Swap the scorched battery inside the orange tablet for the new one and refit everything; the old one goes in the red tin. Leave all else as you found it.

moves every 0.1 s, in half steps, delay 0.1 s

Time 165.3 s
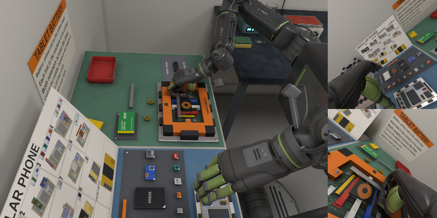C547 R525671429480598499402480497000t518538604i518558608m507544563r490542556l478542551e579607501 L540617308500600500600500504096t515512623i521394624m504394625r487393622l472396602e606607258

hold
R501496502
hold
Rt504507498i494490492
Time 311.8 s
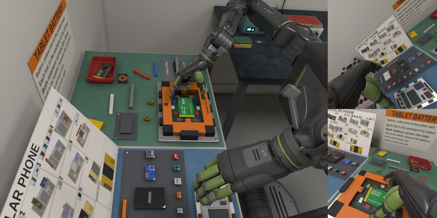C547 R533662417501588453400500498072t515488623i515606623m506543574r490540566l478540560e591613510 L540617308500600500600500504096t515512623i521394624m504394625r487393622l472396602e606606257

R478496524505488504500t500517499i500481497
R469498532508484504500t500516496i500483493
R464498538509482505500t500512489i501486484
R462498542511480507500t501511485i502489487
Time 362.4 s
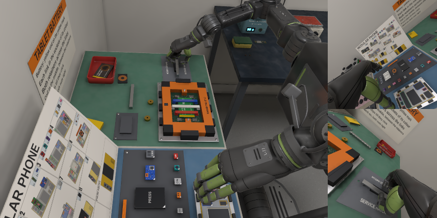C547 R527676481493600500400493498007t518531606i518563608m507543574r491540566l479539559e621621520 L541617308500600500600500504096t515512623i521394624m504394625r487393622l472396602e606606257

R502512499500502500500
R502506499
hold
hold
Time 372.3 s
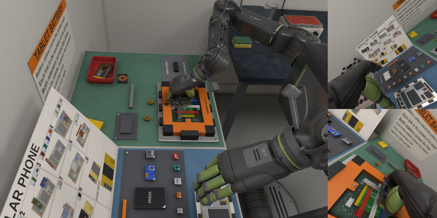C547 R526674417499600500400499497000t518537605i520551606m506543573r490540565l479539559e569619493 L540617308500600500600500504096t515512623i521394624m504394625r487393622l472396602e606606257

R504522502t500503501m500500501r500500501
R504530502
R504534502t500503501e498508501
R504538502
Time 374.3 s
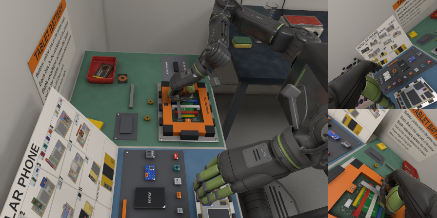C547 R524666418500600501400500497000t518537606i519555607m507543569r491540561l479539555e569615493 L540617308500600500600500504096t515512623i521394624m504394625r487393622l472396602e606606257

R427468526t500494501i499508501r500500502l500500502
R410486531500500497500r500500502l500500502
R403496535499498496500e489496486
R401498536r500500502l500500502
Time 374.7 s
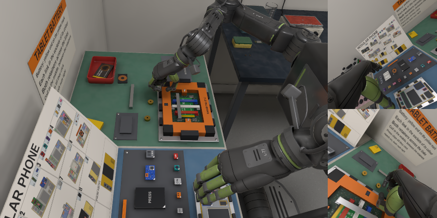C547 R506662424504600501400504497007t518531607i518563608m507543574r491540564l479539558e568613491 L540617308500600500600500504096t515512623i521394624m504394625r487393622l472396602e606606257

R401498536499500498500r500500502
R403500535500500497500
R422520527
R446548519500500500500
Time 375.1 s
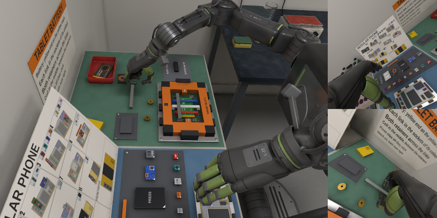C547 R485663431506600500400506496007t518531607i518563608m507543574r491540565l478539559e563615485 L540617308500600500600500504096t515512623i521394624m504394625r487393622l472396602e606606257

R473556511
R492546506e496516495
R501528502
hold
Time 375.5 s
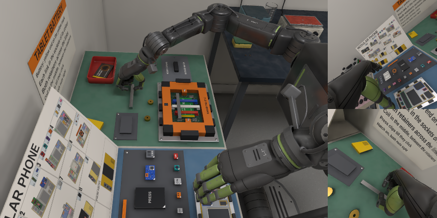C547 R481673432506600500400506496007t518531607i518563608m507543574r491540565l478539559e562619483 L540617308500600500600500504096t515512623i521394624m504394625r487393622l472396602e606606257

hold
hold
hold
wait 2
R501508502500502500500
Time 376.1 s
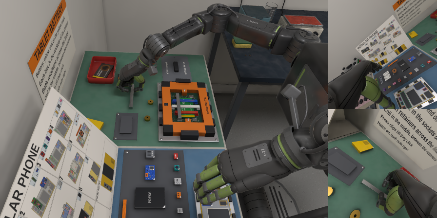C547 R481674432506600500400506496007t518531607i518563608m507543574r491540565l478539559e562619483 L540617308500600500600500504096t515512623i521394624m504394625r487393622l472396602e606606257

R501520502
R503522500
R503516500
R501510502
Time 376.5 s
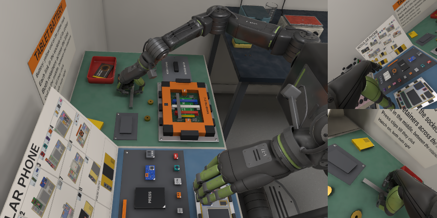C547 R481678432506600500400506497007t518531607i518563608m507543574r491540565l478539559e561621483 L540617308500600500600500504096t515512623i521394624m504394625r487393622l472396602e606606257

R501504502
hold
hold
Rt500505500i500495500
R500500500
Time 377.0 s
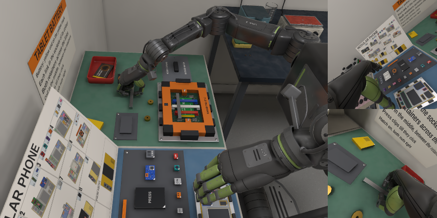C547 R481679432506600500400506497006t518532607i518562608m507543574r491540565l478539559e561622483 L540617308500600500600500504096t515512623i521394624m504394625r487393622l472396602e606606257

Ri500495500
Rt500497500i501495500
Rt500498499i500499499
Rt500501498i500497498m500500499r499501499l501500499
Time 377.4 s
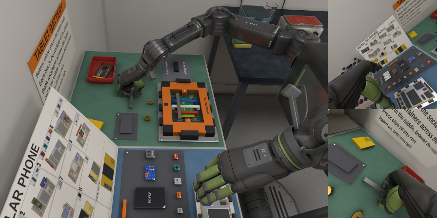C547 R481679432506600500400506497002t518533606i519557608m507543574r491540565l478539559e561622483 L540617308500600500600500504096t515512623i521394624m504394625r487393622l472396602e606606257

Rt500504498i500497497m500500497r500500497l501500497
Ri501497499
Ri501495498m500500497r500500497
Rt501505498m500500497r500500497l500500498
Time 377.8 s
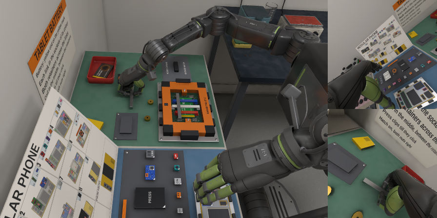C547 R481679432506600500400506497001t518534606i519557608m507543571r491540562l479539556e561622483 L540617308500600500600500504096t515512623i521394624m504394625r487393622l472396602e606606257

Ri501494497m500500497l500500498
Rm500500497r500500497l500501498
hold
Rm500500497r500501497l500501498
hold
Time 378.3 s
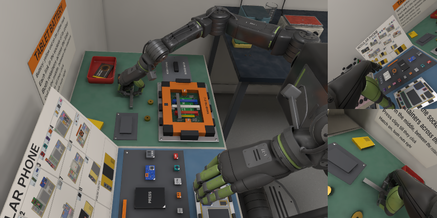C547 R481679432506600500400506497001t518534606i519557608m507543567r491540559l479540554e561622483 L540617308500600500600500504096t515512623i521394624m504394625r487393622l472396602e606606257

R503498500m500500497l500501498
Rm500501498r499501499
Rm500501498l501499501
Rl501499501
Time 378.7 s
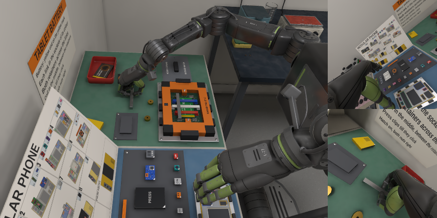C547 R481679432506600500400506497002t518534606i519557608m507544563r490541557l479540552e561622483 L540617308500600500600500504096t515512623i521394624m504394625r487393622l472396602e606606257

hold
Rl501499501
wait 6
R501478502
R501456502
R506432501
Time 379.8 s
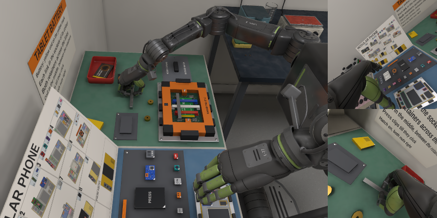C547 R481676432506600500400506497002t518534606i519557608m507544563r490541557l479539553e561620483 L540617308500600500600500504096t515512623i521394624m504394625r487393622l472396602e606606257

R516424498
R543438490e513468517
R575464482497502500500e526474533
R592484479
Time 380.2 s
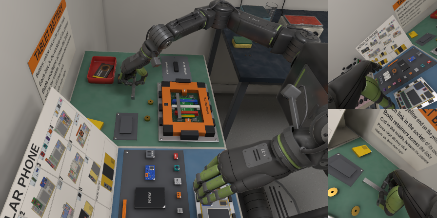C547 R488663430506600500400506497002t518534606i519557608m507544563r490541557l479539553e565614487 L540617308500600500600500504096t515512623i521394624m504394625r487393622l472396602e606606257

R598494480
R597498478499500498500
R598500477
R598500477496500498500e519494518
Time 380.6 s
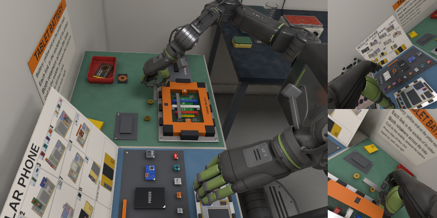C547 R509662425506600499400506498002t518534606i519557608m507544563r490541557l479539553e570613494 L540617308500600500600500504096t515512623i521394624m504394625r487393622l472396602e606606257

R600500476
R600498476
R596502477499500498500
R577522481
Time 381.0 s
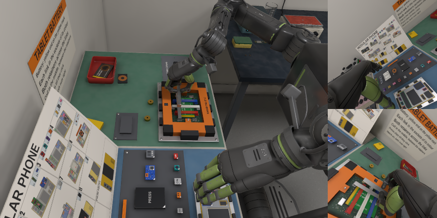C547 R530662420506600497400506498002t518534606i519557608m507544563r490541557l479539553e573613497 L540617308500600500600500504096t515512623i521394624m504394625r487393622l472396602e606607257

R554540488
R529544492499500498500
R512538499
R503522500
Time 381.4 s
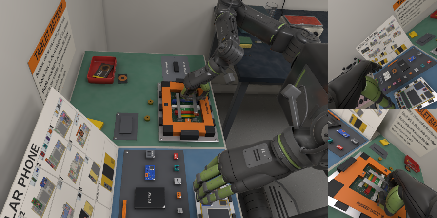C547 R540670417506600496400506498002t518534606i519557608m507544563r490541557l479539553e572617496 L540617308500600500600500504096t515512623i521394624m504394625r487393622l472396602e606607257

Re499496498
hold
hold
hold
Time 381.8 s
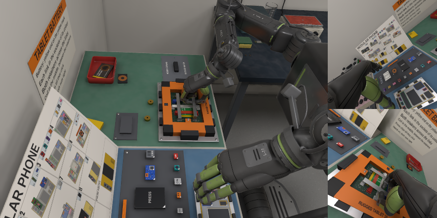C547 R540672417506600496400506498002t518534606i519557608m507544563r490541557l479539553e572617496 L540617308500600500600500504096t515512623i521394624m504394625r487393622l472396602e606606257

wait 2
R502500503500498500500
R502504503500496500500
R504506502
R504506502500498500500
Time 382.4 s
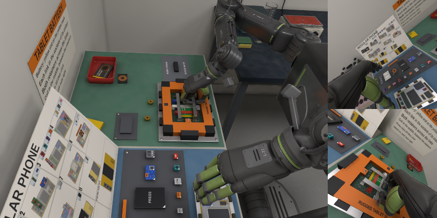C547 R540673418507600497400506496002t518534606i519557608m507544563r490541557l479539553e573617497 L540617308500600500600500504096t515512623i521394624m504394625r487393622l472396602e606606257

R503506500500498500500
R501506502
R501504502
R501502502
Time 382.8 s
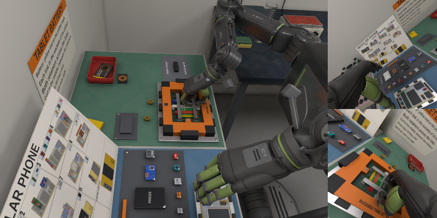C547 R540674418507600497400507496002t518534606i519557608m507544563r490541557l479539553e573618497 L540617308500600500600500504096t515512623i521394624m504394625r487393622l472396602e606606257

hold
R503500500
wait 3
Rt500503499i500497499
Rt500500501i500499500
R501498502t500498500i500502500
Rt500496500i500504500
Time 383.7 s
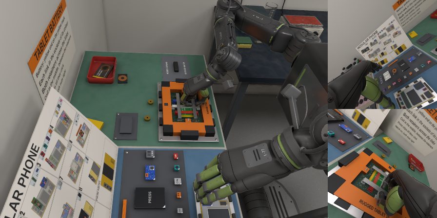C547 R540675417507600497400507496002t518534606i518557608m507544563r490541557l479539553e573618497 L540617308500600500600500504096t515512623i521394624m504394625r487393622l472396602e606606257

Rt500496500
Rt500499500i499504500m500499504r500500502l500500502
Rm500499507r500499504
Rm500499507l500500504
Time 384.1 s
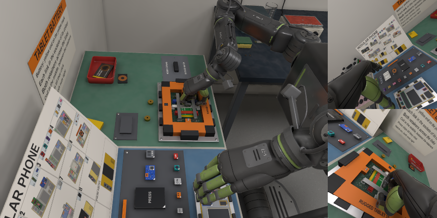C547 R540675418507600497400507496007t518531606i518562608m507544565r490541558l479539554e573618497 L540617308500600500600500504096t515512623i521394624m504394625r487393622l472396602e606606257

Rm499500506r500498504
Rm499500504l500500503
R503494500m500500502r500500502
R503490500m500501502r500500502l500500502
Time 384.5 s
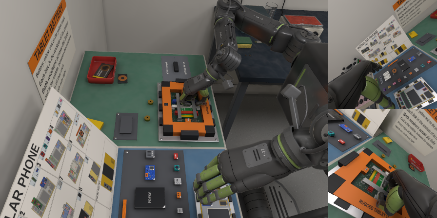C547 R540675418507600497400507496007t518531606i518563608m506543573r490539563l478539558e573618497 L540617308500600500600500504096t515512623i521394624m504394625r487393622l472396602e606606257

R501490502
R501492502r500500502
R501494502m500500501
R503496500r500501501
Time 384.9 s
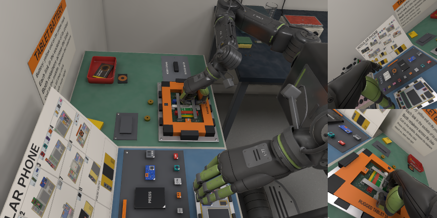C547 R540673418507600497400506496007t518531606i518563608m506544574r490539565l478539559e573617497 L540617308500600500600500504096t515512623i521394624m504394625r487393622l472396602e606606257

hold
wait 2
R503498500500500503500t500505500i501495500
R503498500502500506500
R503498500502502506500i501495500
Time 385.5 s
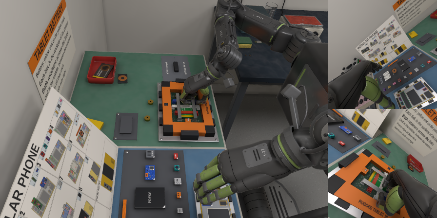C547 R540673417505600497400505496003t518534606i518561608m506543574r490540566l478539559e572618497 L540617308500600500600500504096t515512623i521394624m504394625r487393622l472396602e606606257

R503496500502502506500i500495500
R503498500505500506500i500495500
R503498500505500506500t499496500i500495500
R503502500t500498500i501498499
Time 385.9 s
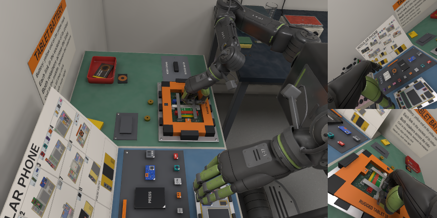C547 R540673417501600500400501496000t518536606i519555608m506543574r490540566l478539559e571618495 L540617308500600500600500504096t515512623i521394624m504394625r487393622l472396602e606606257

R503508500t500502499i501497498m500500498r500500499l501500499
R503514500t500504500i500498499m499500500r500500501l501500500
R503518500t500505500i500498500m500500501
R504522502m500500501r500500501
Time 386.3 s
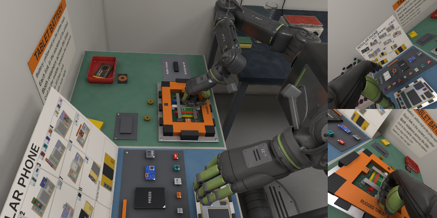C547 R540674417499600500400499497000t517537605i519551606m506543573r490540566l479539559e571619495 L540617308500600500600500504096t515512623i521394624m504394625r487393622l472396602e606606257

R504530502t500503501 L501498502
R504534502500500497500
R504534502i499502502
hold
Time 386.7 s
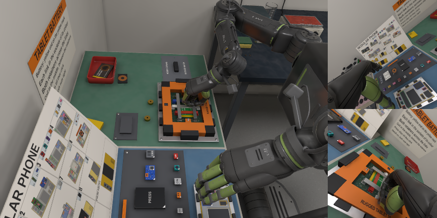C547 R540675417497600499400497497000t517538604i520552605m506543574r490540566l479539559e571620495 L541617308499600500600501504096t515512623i521394624m504394625r487393622l472396602e606606257

Ri499503503
R502522503t500497502i499503503
R502508503t501499501i500500502m500500499r500500499l500500499
R500494503t501501500i500498501m500500497r500500497l500500497e499486498
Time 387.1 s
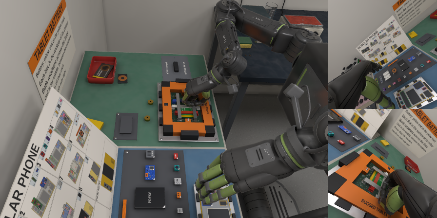C547 R540675417498600499400498497000t517539604i519553605m506543574r490540566l479539559e571620495 L541617308500600500600500504096t515512623i521394624m504394625r487393622l472396602e606606257

R501482502t501503499i500497500
R503482500t500504499i500497499m500500497r500500497
Rt500504499i500497499m500500497r500500497l501501498
Rt500502502i500499502m500500503r500500503l500500503
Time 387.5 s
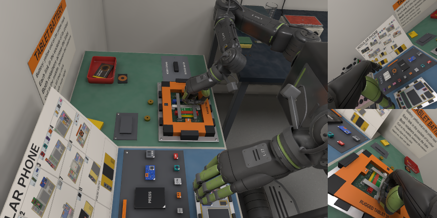C547 R540673417500600500400500497000t518540604i519552606m506544571r490540563l479539557e571617495 L540617308500600500600500504096t515512623i521394624m504394625r487393622l472396602e606606257

R501496502t500502502
Rt500501501i500501501
Rt500502499i500497499m500500501r500501500
Rm500500498r500501498l500500498
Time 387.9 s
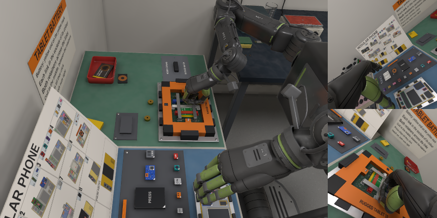C547 R540672417500600500400500497000t517541607i519553608m506543574r490540566l479539560e571617495 L540617308500600500600500504096t515512623i521394624m504394625r487393622l472396602e606606257

R501482502m500500497r500500497
R501462502m500500497r500500497l501500497
R483452513500510500500m500500497r500500497l501500498
R455454530500524500500t501503499l500501498
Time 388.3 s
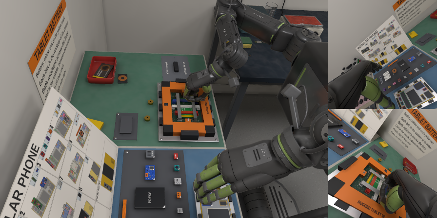C547 R538666418500600500400500500000t517540606i519552608m507543570r490540562l479539557e572614496 L540617308500600500600500504096t515512623i521394624m504394625r487393622l472396602e606606257

R430468544500534500500m500500498r500501498
R416486552500540500500e498492497
R409496555500544500500e491496492
R409500555501544502500t500502498e485500484
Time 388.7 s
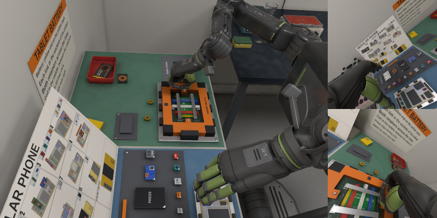C547 R521662429500600500404500529000t518540607i519552608m507543569r490541561l478540555e571612495 L540617308500600500600500504096t515512623i521394624m504394625r487393622l472396602e606606257

R409500555501544502500e480502478
R412498556501544502500e478502474
R412498556501544502500i501498499e473502468
R410500554501544502500e469504460
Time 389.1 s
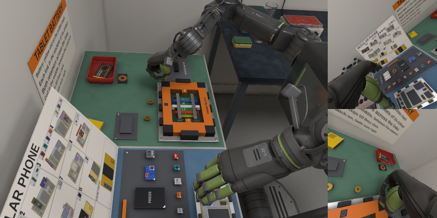C547 R501662441501600500419500559000t517540606i519551608m507543569r490541561l478540555e566612489 L540617308500600500600500504096t515512623i521394624m504394625r487393622l472396602e606605257

R408500554500544503500i501499499e464504450
R409498555501544502500e462504441
R416500552501542502500e463504435
R424508546501540502500e462508425
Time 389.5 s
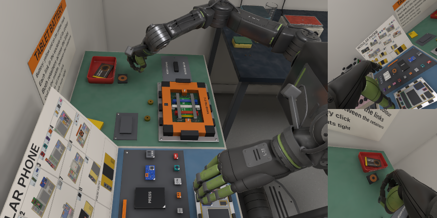C547 R481662453501600500443501582000t517540606i520552608m507543569r490541561l478540555e558613477 L540617308500600500600500504096t515512623i521394624m504394625r487393622l472396602e606606257

R437520539501534502500
R463550524501520502500
R483570511
R495564504
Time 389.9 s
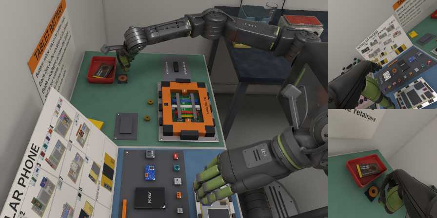C547 R471672458501600500457501590000t517540606i520552608m507543569r490541561l478540555e553619466 L540617308500600500600500504096t515512623i521394624m504394625r487393622l472396602e606606257

R501542502
R503520500
hold
hold
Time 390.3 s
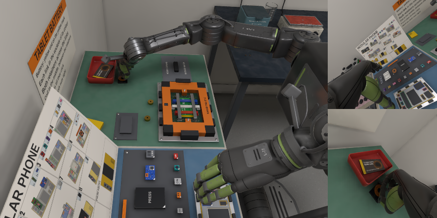C547 R471678458500600500457500590000t517540606i520552608m507543569r490541561l478540555e553622466 L540617308500600500600500504096t515512623i521394624m504394625r487393622l472396602e606606257

hold
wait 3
R503502500
R504506502
R502506503
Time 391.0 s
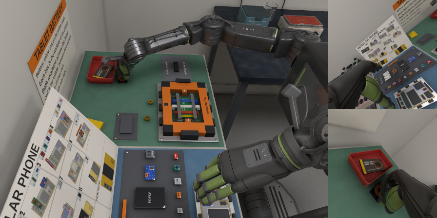C547 R471679458500600500457500590000t517540606i520552608m507543569r490541561l478540555e553623466 L540617308500600500600500504096t515512623i521394624m504394625r487393622l472396602e606606257

R502506503
R501504502
R503502500
R503500500
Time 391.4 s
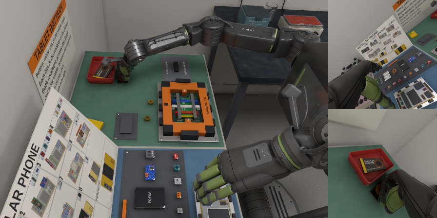C547 R471680458500600500457500590000t517540606i520552608m507543569r490541561l478540555e553623466 L540617308500600500600500504096t515512623i521394624m504394625r487393622l472396602e606606257

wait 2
R501498502
R501500502
hold
R501502502
R504502502
R507502499
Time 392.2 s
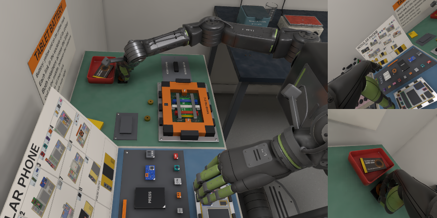C547 R471681459500600500457500590000t517540606i520552607m507543569r490541561l478540555e553624466 L541617308500600500600500504096t515512623i521394624m504394625r487393622l472396602e606606257

R511502501
R515502503
R518502504
R522502503
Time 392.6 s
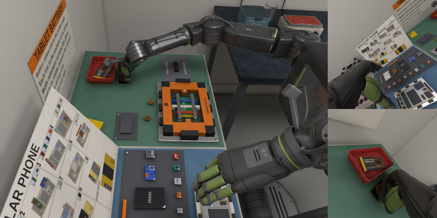C547 R473681459500600500457500590000t517540606i520552607m507543569r490541561l478540555e554623469 L540617308500600500600500504096t515512623i521394624m504394625r487393622l472396602e606606257

R525502503t501501499
R525502503
R522502503t500501499
R522502503
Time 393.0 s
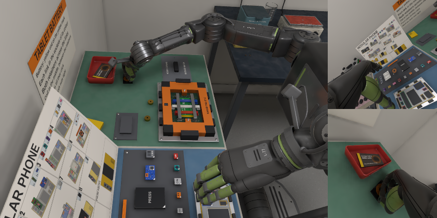C547 R477681459500600500457500590000t518540606i520552607m507543569r490541561l478540555e556623473 L540617308500600500600500504096t515512623i521394624m504394625r487393622l472396602e606606257

R520502502
R514502502
R510502503
hold
